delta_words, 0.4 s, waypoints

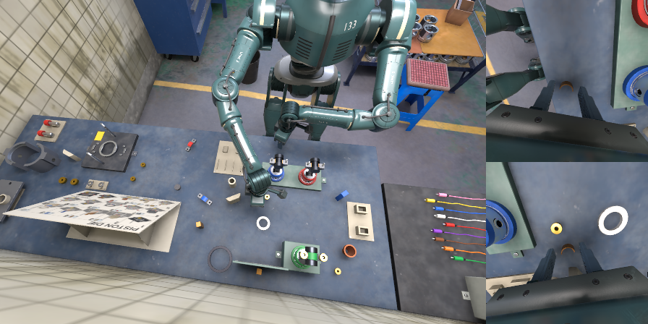R 22 838 227, -1 100 1, -6 1 -100, 46. L 143 837 474, 1 100 0, -51 1 -86, 45. Base. Camera 1697, -3 91 41, 100 4 0

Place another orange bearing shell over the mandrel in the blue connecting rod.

R down 16 tipaway 0 L down 16 tipaway 0 B500500500
